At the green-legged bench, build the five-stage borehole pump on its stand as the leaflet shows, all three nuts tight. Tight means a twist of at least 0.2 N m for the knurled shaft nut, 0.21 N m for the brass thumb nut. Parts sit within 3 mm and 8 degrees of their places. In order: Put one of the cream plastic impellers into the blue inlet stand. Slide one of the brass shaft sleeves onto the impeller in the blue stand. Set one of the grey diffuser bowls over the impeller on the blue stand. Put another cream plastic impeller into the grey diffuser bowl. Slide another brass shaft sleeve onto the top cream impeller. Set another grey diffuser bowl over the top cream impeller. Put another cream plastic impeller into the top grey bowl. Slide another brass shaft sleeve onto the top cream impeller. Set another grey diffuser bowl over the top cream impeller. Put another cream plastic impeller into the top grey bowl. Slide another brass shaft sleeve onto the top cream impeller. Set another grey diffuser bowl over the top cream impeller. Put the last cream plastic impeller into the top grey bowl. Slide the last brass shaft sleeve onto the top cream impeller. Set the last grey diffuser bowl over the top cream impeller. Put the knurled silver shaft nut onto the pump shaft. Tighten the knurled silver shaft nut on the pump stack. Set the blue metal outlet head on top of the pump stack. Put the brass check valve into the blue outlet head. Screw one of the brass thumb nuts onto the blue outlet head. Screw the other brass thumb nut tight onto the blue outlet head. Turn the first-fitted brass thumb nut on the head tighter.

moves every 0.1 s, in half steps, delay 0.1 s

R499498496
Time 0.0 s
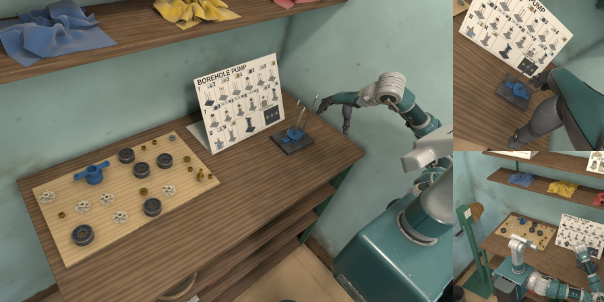C547 R612660440500600500442500581096t515488623i521606624m504606625r487607622l472604602e696656413

B501502503
B502507512
B505515524
B507523537
B509530547
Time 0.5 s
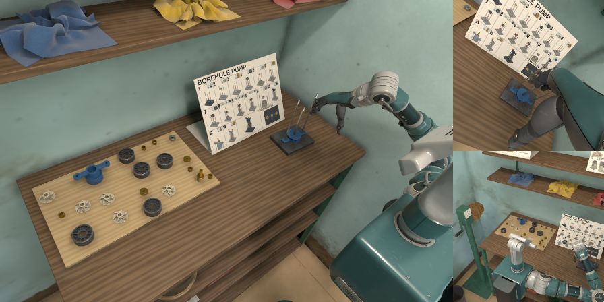C547 R604660438500600500439500579096t515488623i521606624m504606625r487607622l472604602e690656415

B511536557
B512542566
B513546573
B513550578
B514551581
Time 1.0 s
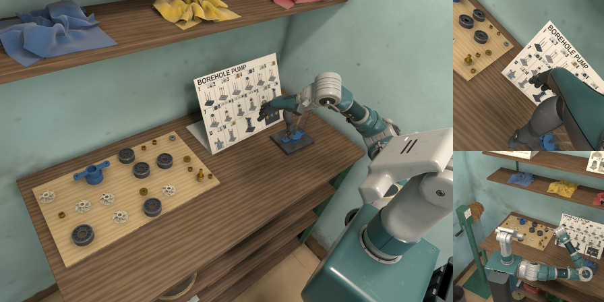C547 R555660423500600500423500563096t515488623i521606624m504606625r487607622l472604602e648656420

R500498497 B513552583
B513552583
B513551580
B513548576
B512543570
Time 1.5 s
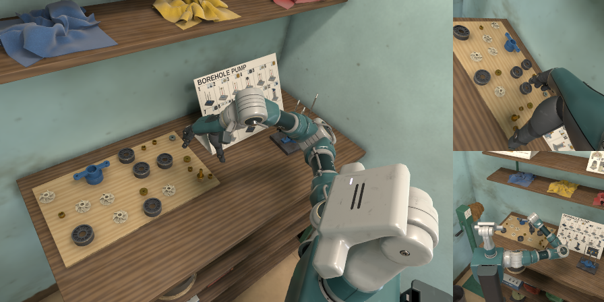C547 R505660392500600500409500541096t515488623i521606624m504606625r487607622l472604602e591656412

B511538562
B510533552
B508526542
B506519530
B504511518
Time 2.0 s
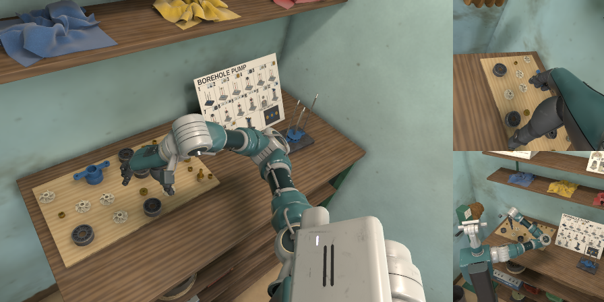C547 R471660357500600500402500520096t515488623i521606624m504606625r487607622l472604602e552656396

hold
hold
hold
hold
hold
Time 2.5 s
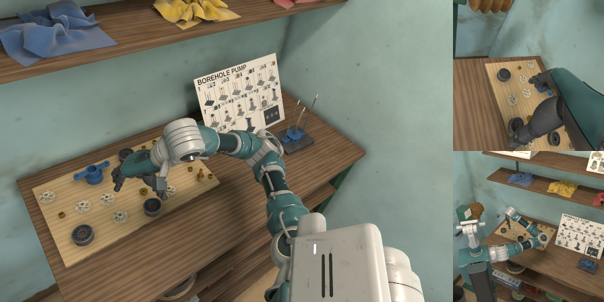C547 R469660354500600500402500518096t515488623i521606624m504606625r487607622l472604602e547656393

hold
hold
hold
hold
Rm500497500
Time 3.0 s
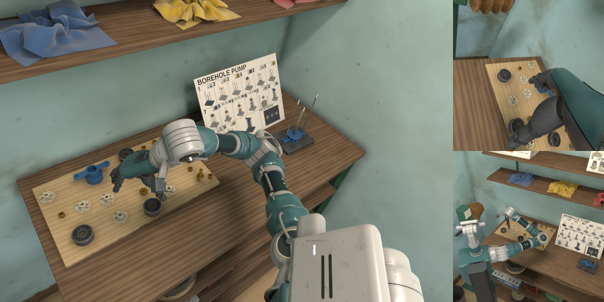C547 R468660353500600500402500518096t515488623i521606624m504606625r487607622l472604602e546656393

Ri498500500m500480498r500487501l500497502
Ri496500500m500453483r500460494l502476507
Ri495500500m502444459r502439468l506444494
Rm502460454r503449451l507439465
Ri498500500m502484467r502475452l504461454
Rr501495474l502490464
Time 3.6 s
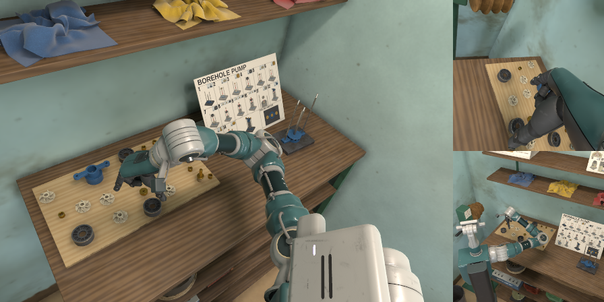C547 R468660353500600500402500518073t515488623i516605624m506547589r489545593l477549597e546656393

Rm500500496l500501488
Rt500501500i500499500r500500498l501501495
R499504498498504501500t500506501i500493501m500500499r500500499
R497512500496512501500t500512501i500489501
R495522504492522503500t500515501i500486501
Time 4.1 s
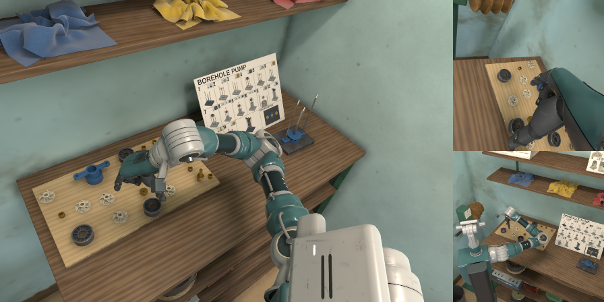C547 R468660353500600500402500519068t515490623i516602624m506544575r490540567l479539561e546656393

R492530506490530503500t500513500i500486500
R490536507488536504500t500512500i500487500
R489538508489538505500t499514500i499487500
R490538507487538507500t500504500i500498500l500500499
R491538509487538507500t500507500i500495500m500500499r500500499l500501498
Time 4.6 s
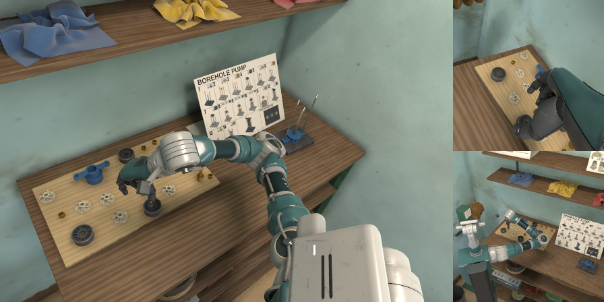C547 R465668355496600491410500544037t515510624i515581625m506544574r490540566l479539560e549658393

R491538509489538508500t500501500i500497500m501500500r500501500l500500499
R490538507490538510500t500503500i500495500m500500501r500501500
R492538506490538510500t500503500i500497500m500500501r500500501l500500501
R492536506491538509500t500501500i500499500
R492534506493538510500t500505499i500495499m500500499r500500499l500500499
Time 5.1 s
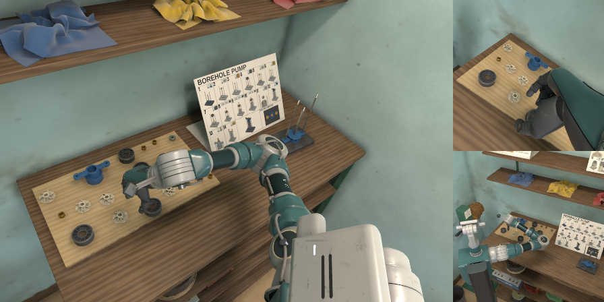C547 R462678358484597484430500571028t515516624i515576625m506544575r490541566l478539559e552660393

R491532504494538512500t500502500i500499500r500500499l501500500
R492532506494538512500t500503500i500497500
R492530506494538512500t500499501i500502501
R492530506495538514500t500500501m500500501
R492532503495538514500t500499500
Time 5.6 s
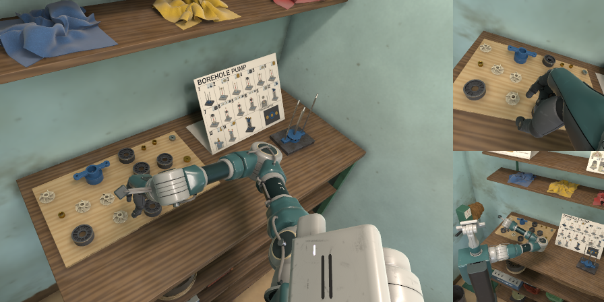C547 R459687360469594485457500590024t515519624i515573625m506544574r490540566l479539559e549667391

R492532503495538514500t500501500
R491532504498538514500e477516489
R490530503499538513500e475502496
R490530503501538514500e472496496
R491530501501538514500e470500492
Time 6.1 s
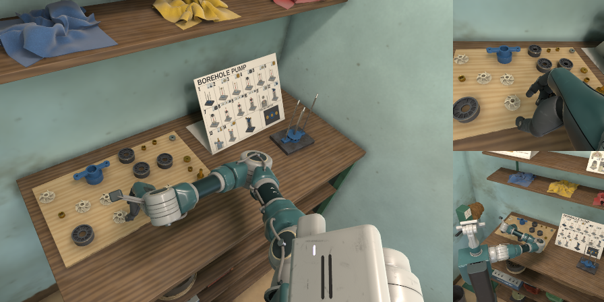C547 R456695362454589495490500599024t515520625i515575626m506544575r490540566l479539559e543672389

R491530501501538514500e467500492
R491530501502538513500e463502490
R490532503503538515500e461504486
R490530500505538514500e457504484
R489528498504536512500e451480491
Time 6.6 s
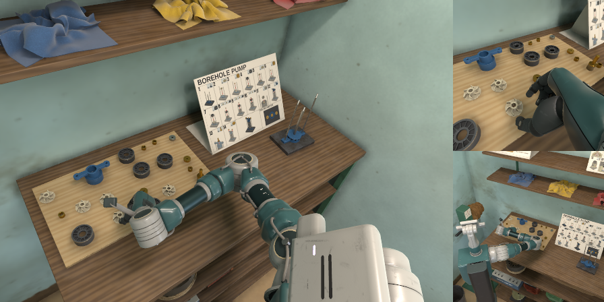C547 R453703364444582513523500597024t515520625i515575626m506544575r490540566l479539559e534673386

R490522497503528510500e452458495
R493516500503522508500e460452499
R498510501504514505500e476466500
R500502500501506502500
hold
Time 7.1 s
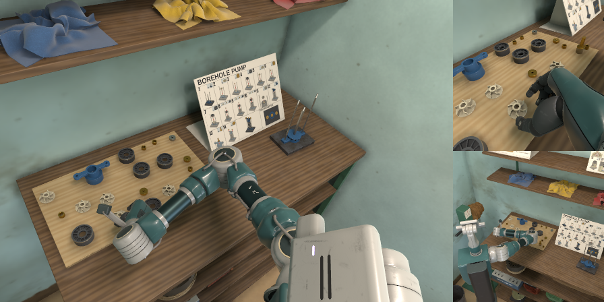C547 R450708365443576530545500589024t515520625i515575626m506544575r490540566l479539559e523666384

hold
hold
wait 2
R504498495
hold
hold
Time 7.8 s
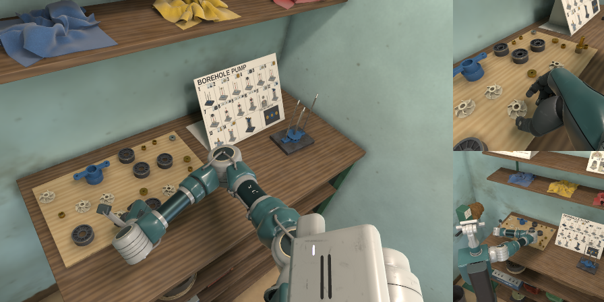C547 R450708365443577529546500589024t515520625i515575626m506544575r490540566l479539559e523665384

hold
R494508505e500492503
R485518513e495482504
R477528519500498500500e491478501
R477532519e493484500
R487530512e494492499
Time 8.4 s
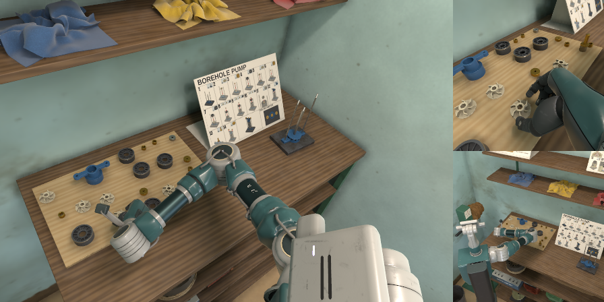C547 R447712368443577529545500589024t515520625i515575626m506544575r490540566l479539559e521663384

R494524505e494496499
R500514500e497498500
hold
hold
Rt500504500i500496500
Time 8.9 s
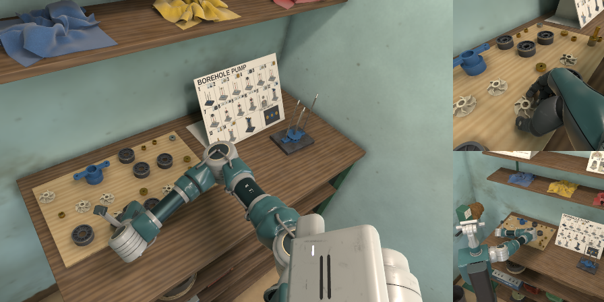C547 R445717370443577529545500589024t515520625i515575626m506544575r490540566l479539559e520661384

Rt500506500i500494500
Ri500494500
Rt500505500i500493500
Rt500505500i500493500
Rt500505500i500493500
